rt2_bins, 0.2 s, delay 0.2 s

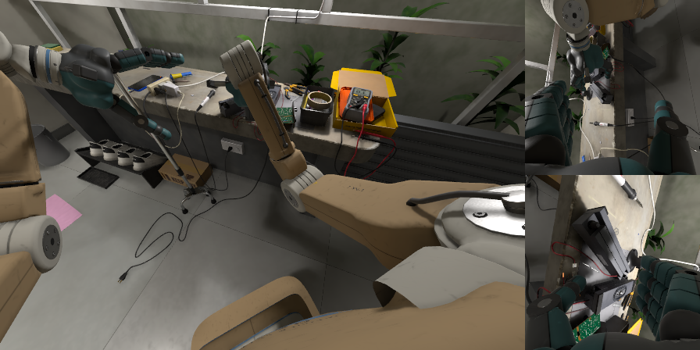R 743 -260 74, 69 -34 -64, 58 -27 77, 98, tips 0 -64 180, 43 61 183, 14 61 183, -14 61 183, -43 61 183. L 674 13 159, 10 -84 -54, -46 44 -77, 156, tips 0 96 181, 43 -93 184, 14 -93 184, -14 -93 184, -43 -93 184. Camera 159 -32 390, 57 -27 -78, -42 -91 0

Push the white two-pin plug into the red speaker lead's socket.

0 127 128 128 128 127 118 86 128 128 128 128 128 128 128 128 128 128 128 128 128 128 128 128 128 128 128 128 128 0 128 128 128 128 128 128 128 128 128 128 128 128 128 128 128
